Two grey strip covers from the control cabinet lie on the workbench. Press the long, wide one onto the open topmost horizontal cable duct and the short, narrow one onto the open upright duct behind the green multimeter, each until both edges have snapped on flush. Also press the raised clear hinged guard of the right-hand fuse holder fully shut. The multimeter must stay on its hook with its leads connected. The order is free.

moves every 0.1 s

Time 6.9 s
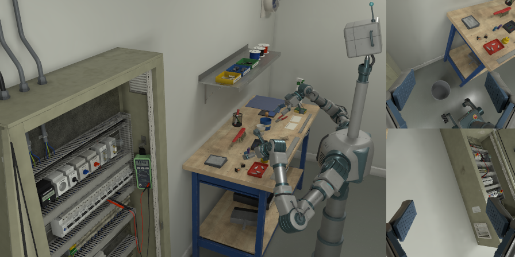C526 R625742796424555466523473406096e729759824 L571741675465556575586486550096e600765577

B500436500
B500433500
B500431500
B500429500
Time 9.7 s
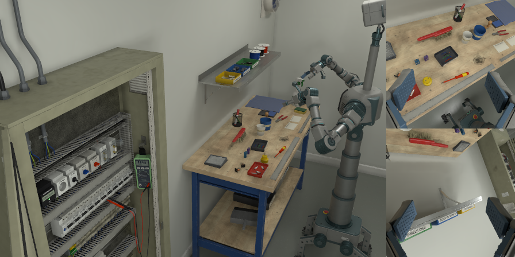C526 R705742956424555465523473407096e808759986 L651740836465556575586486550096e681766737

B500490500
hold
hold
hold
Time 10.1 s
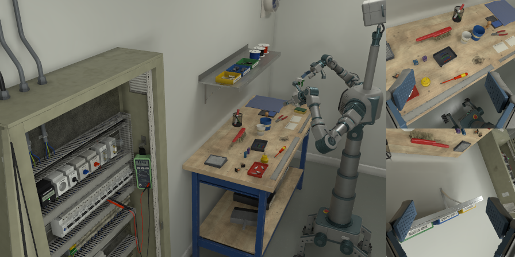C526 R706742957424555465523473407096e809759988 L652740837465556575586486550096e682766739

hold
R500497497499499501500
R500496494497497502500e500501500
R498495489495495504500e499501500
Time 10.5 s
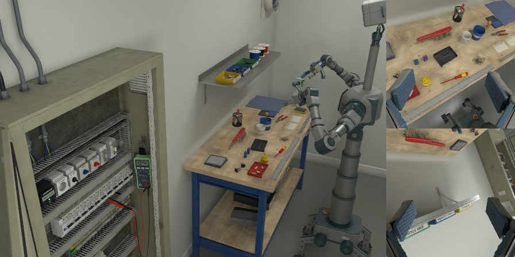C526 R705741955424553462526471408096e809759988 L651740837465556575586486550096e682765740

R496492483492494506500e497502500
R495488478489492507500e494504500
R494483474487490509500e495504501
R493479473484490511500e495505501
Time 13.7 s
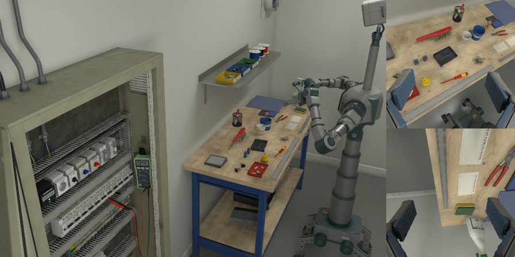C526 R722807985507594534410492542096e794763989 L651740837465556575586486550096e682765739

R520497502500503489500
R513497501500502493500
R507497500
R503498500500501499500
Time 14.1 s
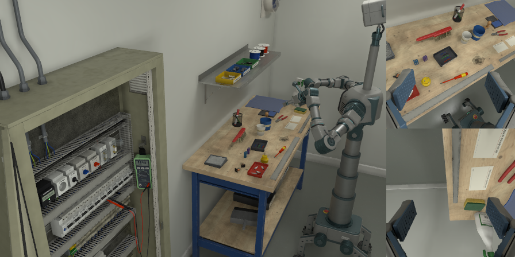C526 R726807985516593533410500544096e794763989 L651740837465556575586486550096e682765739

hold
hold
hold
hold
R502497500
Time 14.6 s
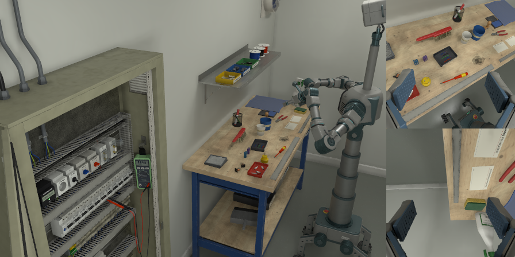C526 R726807985517593533411500545096e794763989 L651740837465556575586486550096e682765739

hold
hold
hold
R501499499500500500460 L502508500497504501460
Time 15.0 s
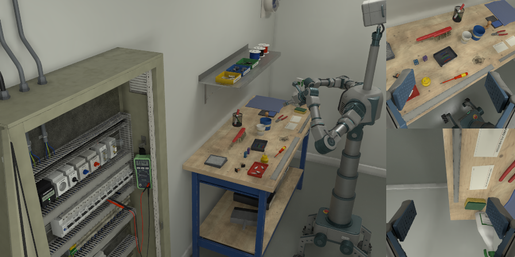C526 R727806985517593533411500545096e794763989 L651741837466556575586487549096e682765739

R501499499500499500460 L502521500493508502500
R501499499500499500460 L502538500488515503500
R501498500500500500462 L503552500484521504500
L503562499482526504500
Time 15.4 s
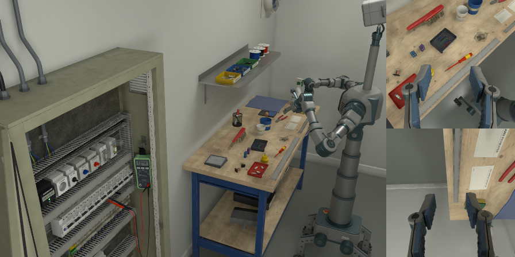C526 R727806985517593533410500544044e794763989 L652759837481569570596499528056e684770740

L502566497483528503500
R501499499 L502567496485530502500
L502567496486531502500
L502564497488530501500
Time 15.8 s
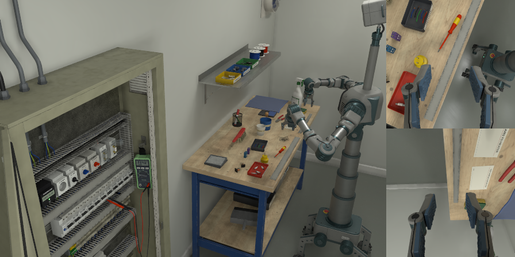C526 R727806985517593533410500544044e794763989 L652785836504581558599503488056e684778743

L502558497491528500500
L502543497494521500500
L502528498496514500500
L502512498e498509508
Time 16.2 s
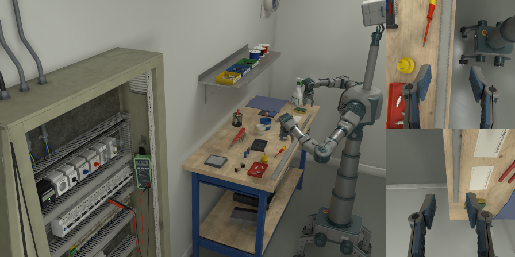C526 R726806985517593533410500544044e794763989 L652806836522586545590500456056e683784748

L502502499e499505504
L501499499500500501500
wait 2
L501498500
hold
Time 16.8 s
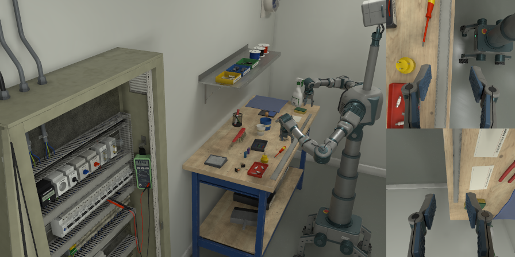C526 R726806985517593533410500544044e794763989 L652806835522587545590500456056e683785748

R500502499 L502501502
R499506497 L504505507
R496514495 L506513516
R493523493 L509521526500501500500
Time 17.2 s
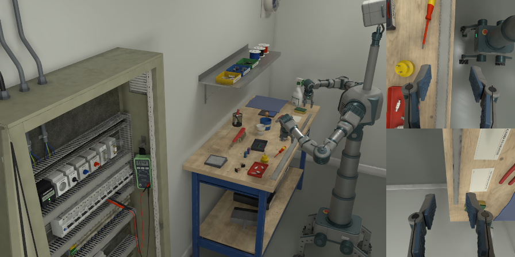C526 R726810984517593533410500544044e793764989 L653809839522587545590500456056e683788751

R490531492501500500500 L511527533
R488536491501501500500e484515496 L513530537
R488539489 L514532537
R490538490 L513533535
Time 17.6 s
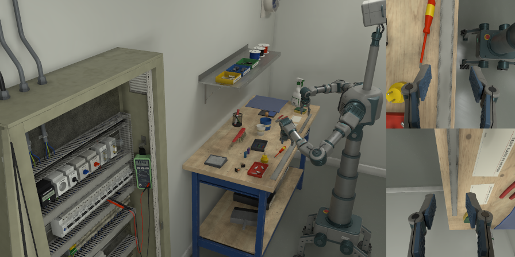C526 R720825980518592534411500545044e787771987 L658823854523587544589500455056e682798762

R493537492 L512534531
R495536494 L510535526
R496533495 L508535521
R497528495 L506533516
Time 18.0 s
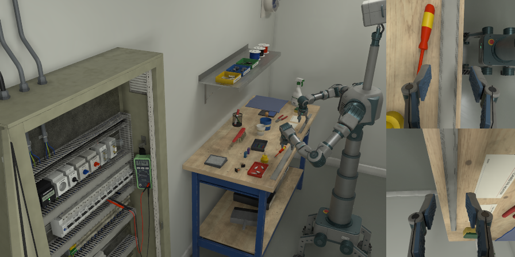C526 R718842978517592534411500545044e783778984 L662838867523587544589500455056e684806771

R498522496 L505528510e508513512
R498514497 L504520506e507510509
R500507498 L502510503e503505506
L501503500500501500500e501502503
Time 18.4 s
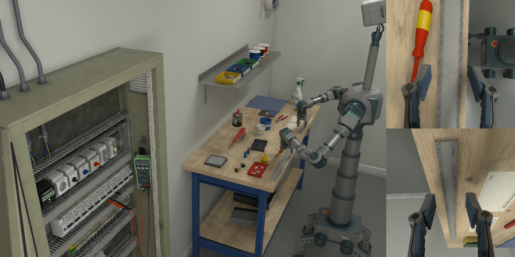C526 R717849977517593534411500545044e782782983 L663848870523587544589500455056e687810774

hold
hold
hold
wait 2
R500498499 L501497498
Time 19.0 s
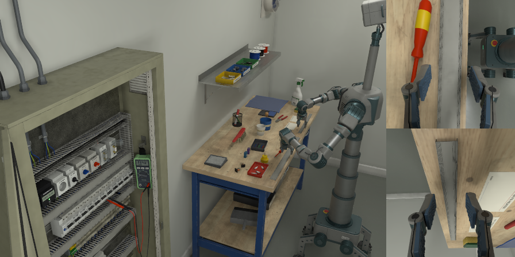C526 R717849977517593534411500545044e782782983 L663848870523587544589500454056e687810775

hold
L501498499
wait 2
R501499499
R501503498 L500504499
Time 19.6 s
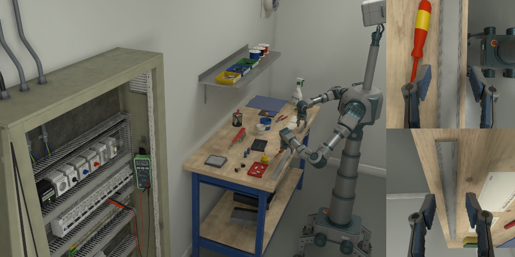C526 R717849977517593534411500545044e782782983 L664848870523587544589500454056e687810775

R501506498 L500510499500499501500
R501507498 L500514499
R501506499 L500515499
R501504499 L500512499
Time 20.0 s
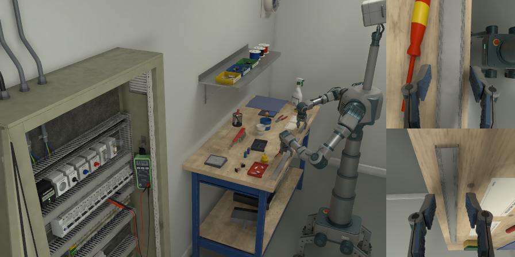C526 R717853977517593534411500545044e782783982 L663854870522587544589500455056e688811775

R501501499 L500509499
L501505499
R501499499
R500500499 L500503499500500500500
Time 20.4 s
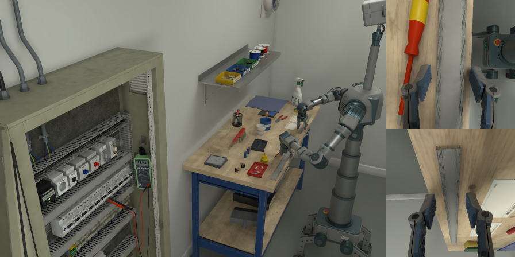C526 R717853977517593534411500545044e782783982 L663855870522587545589501455057e688811775

hold
hold
hold
R500499499
R500500500 L501502499
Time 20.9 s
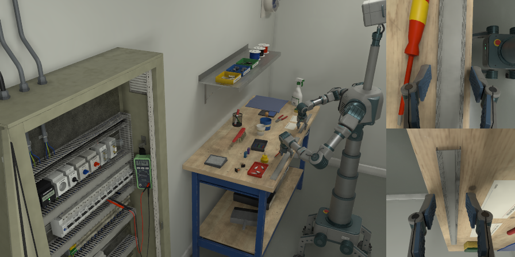C526 R717854977517593534411500545044e782783982 L663855870522587545589500455056e688811775

hold
R500500499
R500500499
R500500499
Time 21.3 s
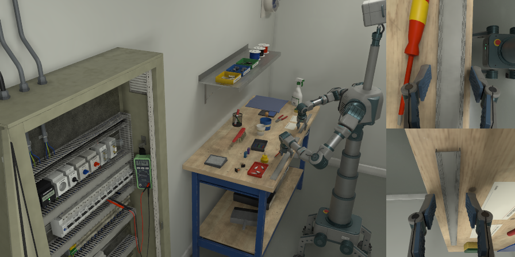C526 R717854977517593534411500545044e782784982 L663855870522587545589500455056e688811775

hold
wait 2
R500499499
R500501499
hold
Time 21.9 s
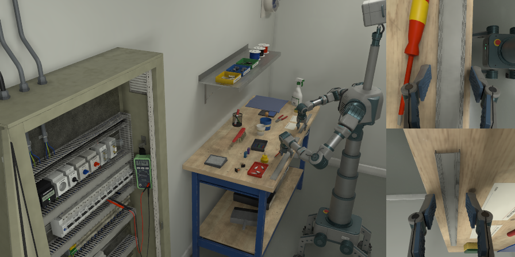C526 R717855977517593534411500545044e781784982 L663855870522587545589500455056e688811775

R501501500
hold
R500500499
R500500499
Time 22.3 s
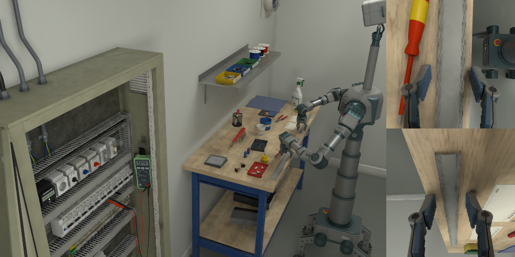C526 R717856977517593534411500545044e781784982 L663855870522587545589500455056e688811775

R500501499
hold
hold
R500499499499501500490 L500501499500500500490
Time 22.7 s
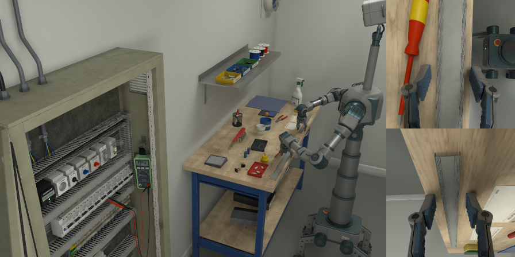C526 R717856977517593534411500545044e781784982 L663855870522587545589501455056e688811775

R500499499499501500490 L500500499500500500490
R501498500500500500460 L500500499500500500490
R502499499500499500465 L500501499500500500460
L500501500500500500490
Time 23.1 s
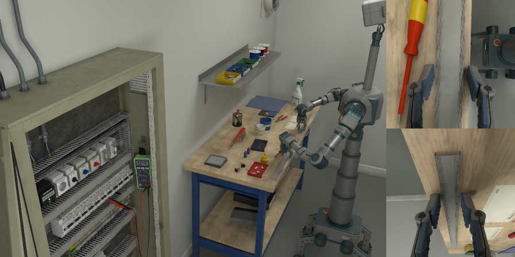C526 R717856977517593533411500545024e782784982 L664854870523586545589500455045e688811775

R500499500500500500500 L498501500500499500490
L496502502500499500490
L496502502500500500490
L496502502500500501490
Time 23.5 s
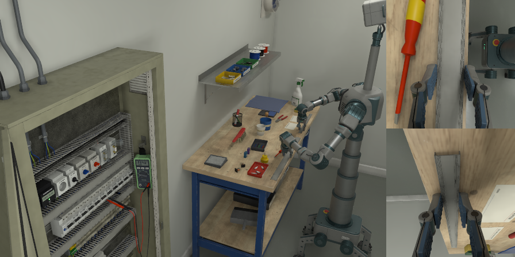C526 R717856977517593533411500545023e782784982 L664854870523586545589500455039e688811774

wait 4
R499500500
R498501501
hold
hold
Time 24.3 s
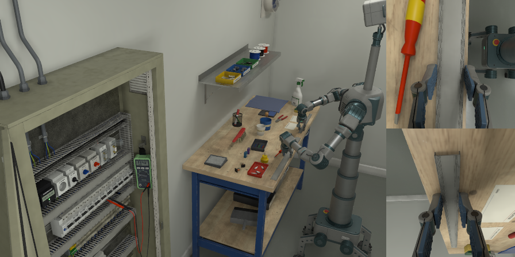C526 R717856977517593533411500545023e781784982 L664854870523587545589500454039e688811775

L496502502
hold
R499496501 L496498502
R499488500 L496492502
R500474500500501501500 L496480502
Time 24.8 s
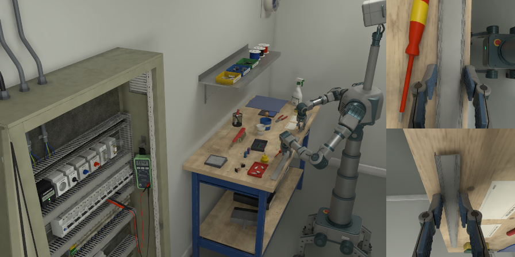C526 R716853977516593533411500545023e782784982 L663853870522587545589501455039e688811774

R501459500500502502500 L499466501500500501500
R502449501499504505500 L499454501502500504500
R502446503497507509500 L498447502504500506500
R502446505496509512500 L496443505505500508500e487489502
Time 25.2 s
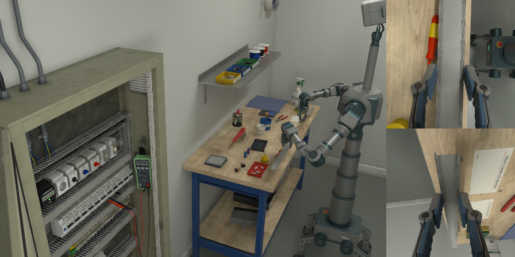C526 R716832978509595529415492552023e787776986 L662833872516586548589509455039e683806773

R501446507495510513500 L494441507505500510500e486489505
R500447507495511514500 L493441507506500511500e485487507
R500447507495511515500 L493440507506500512500
R501447506495511515500 L493441506506500512500
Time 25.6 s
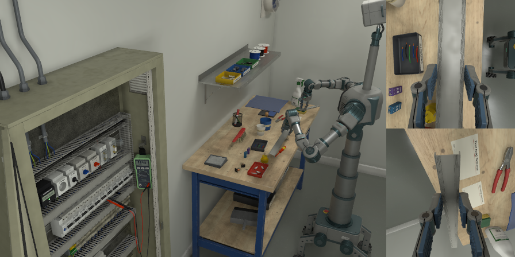C526 R716809982492597522428479566023e797765989 L659808875501584555586527457039e677801776

R501446506495511515500 L493440506506500512500
R500447507495511515500 L493440507506501512500
R499447507495511515500 L493440507507501512500
R500447506495511515500 L493441507507500511500e483480518
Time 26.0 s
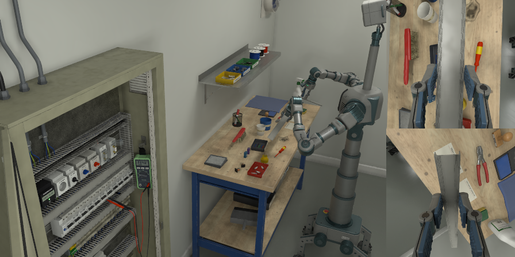C526 R716787985474595517446471579023e806757989 L656783878487577562579546460039e669791781

R500446506495511515500 L493441506506500511500e483478520
R500446507496511515500 L494440505506500512500e483475519
R500446507496511515500 L495441504507500513500e485474517
R500448504495511515500 L498443502507500513500
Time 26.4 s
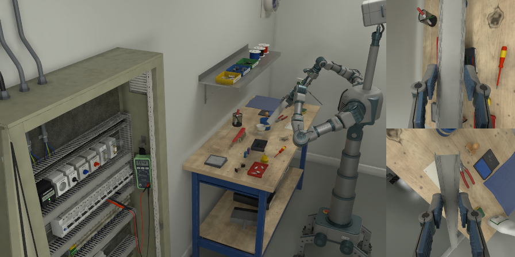C526 R716764989456588517467467588023e811751988 L653758881474568568569563465039e662781789

R501449502495511515500 L501446499507500513500
R502453497495511515500 L504448495508500514500
R503457491495511515500 L507450492508500515500
R503459487496511516500 L510451490508500515500
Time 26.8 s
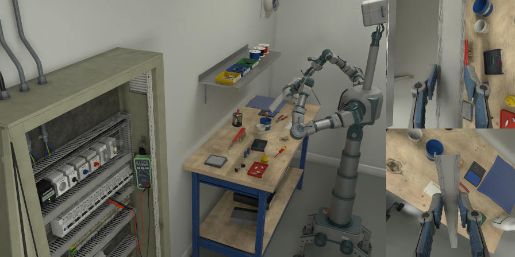C526 R716745988440578519490469595023e814747988 L655736879461553575554579472039e657770791

R504461485496511515500 L510452490508500515500e495480504
R504462484495511515500 L510452490508500515500e496479505
R503462484495511515500 L509452490507500515500e496478505
R503462485495511515500 L509452490507500515500
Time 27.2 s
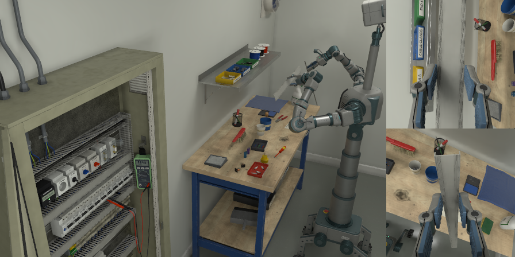C526 R718729982428564525513476596023e815745987 L659716876451535580535592481039e655760793

R504462485495511515500 L510452491508500514500
R504462485495511515500 L510451490508500515500
R504462485496511515500e484495503 L510451490508501515500
R504463485496511515500e481494504 L509454490508501515500
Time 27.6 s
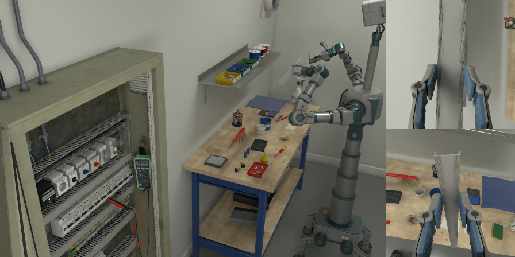C526 R719713976420549534533488594023e810743989 L664696872446515583514599492039e654749793

R504464485496511515500e475494504 L509458491507500513500
R503470487496509512500e478492503 L508465492506500511500
R502478491497506508500e484493502 L505475494504500508500
R502486494499503505500e489497501 L503485495503500504500
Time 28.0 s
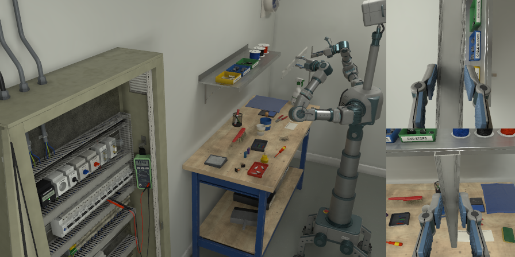C526 R720702972417538541544499590023e801740990 L666683870444501583500600499039e654743794

Re494500500 L502493497
hold
R501499498500500500500
hold
hold
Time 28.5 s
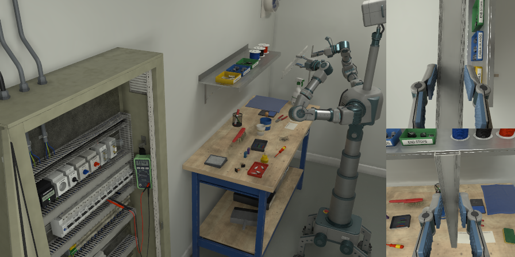C526 R721702972417537542545500589023e800740990 L666682870445500583500600500039e654742794

R500498498
hold
L501499497
L501500497500500501500
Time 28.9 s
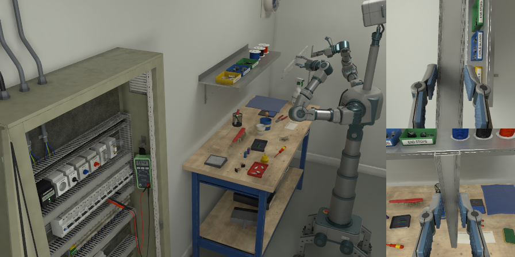C526 R720702972417537542545500589023e800740990 L666682870445500583500600500039e654742794

L501499497
hold
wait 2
B500502500
B500506500
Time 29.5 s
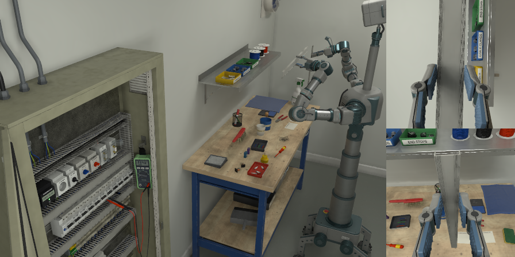C526 R720702972417537542545500589023e799740990 L666682870445500583499600500039e654742793

B501512500
B501518500
B501524499
B501528499
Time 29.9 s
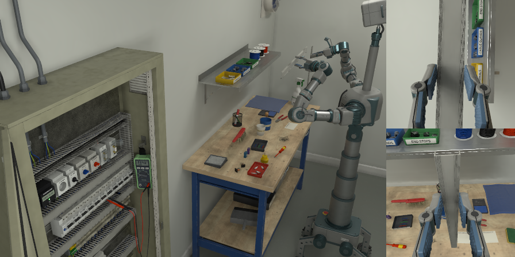C526 R718702967417537541545500589023e794739984 L663682865445500583499600499039e651743786

B501533500
R500497495 B501537500
B502541499
B502545499
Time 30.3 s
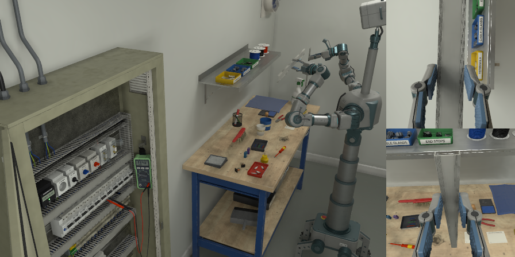C526 R710702951417537542545500589023e787739970 L655682849445500583499600500039e643743772

B502549499
B502553499
B502557499
B502561499
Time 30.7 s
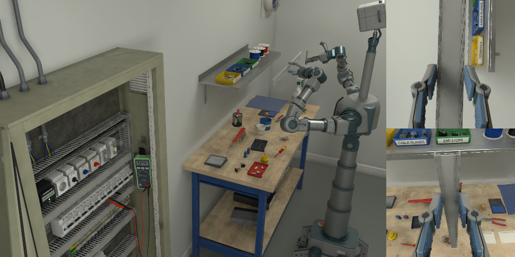C526 R699702933417537542545500589023e777739950 L645682831445500583499600499039e632743753

B503564499
B503566499
B503568499
B502570499
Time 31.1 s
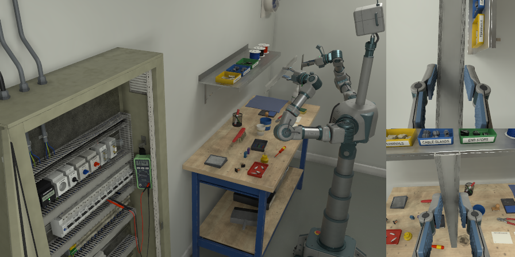C526 R685702907417537542545500589023e763739925 L631682806445500584499600500039e618743729

B503572499
B503574499
B503575499
B503575499
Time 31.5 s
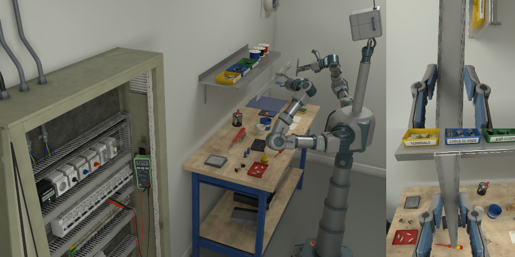C526 R671702880417537542546500589023e749739898 L615682779445500584499600500039e603743702

B503576499
B503576499
B503575499
B503574499
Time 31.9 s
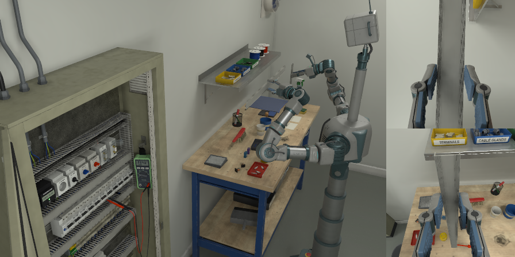C526 R655702852418537543546500589023e734740869 L599682750446500584499600500039e586743674

B503574499
B503572499
B503570499
B502568499
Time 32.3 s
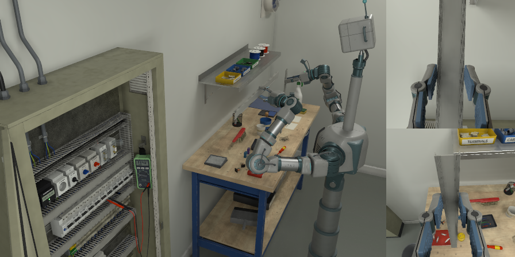C526 R640702825418537543546500589023e719740842 L584682723446500584499600500039e571742648

B502566499
B503563499
B503560499
B502556499
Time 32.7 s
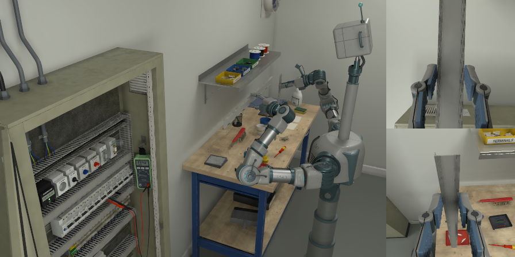C526 R626701801418537543547500589023e706740818 L570682700446500584499600500039e557742625

B502552499
B502549500
B502545500
B501541499
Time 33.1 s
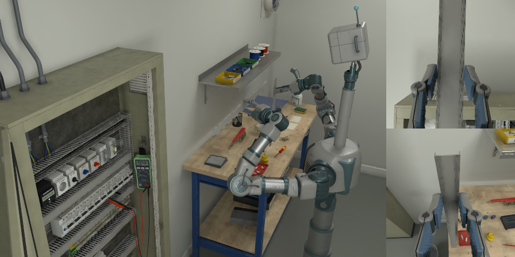C526 R616701782418537543547500588023e696740799 L559682681446500584499600500039e546742606

B501536499
B501531500
B501526500
B501522500
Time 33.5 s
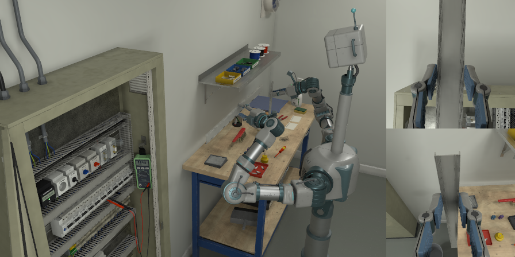C526 R609701769418537544547499588023e689740787 L552682669447500585499600500039e539742595

B501517499
B501511499
B500506500
B501503501
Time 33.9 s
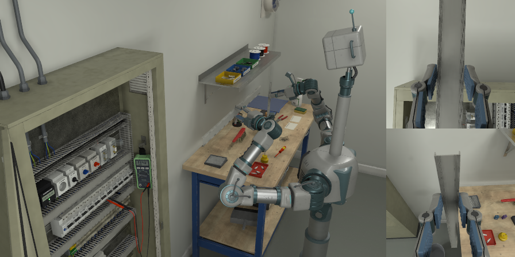C526 R606701765418537544547499588023e687740783 L549682664447500585500600500039e536742590

B503505500
B507511500
B511519500
B515526500
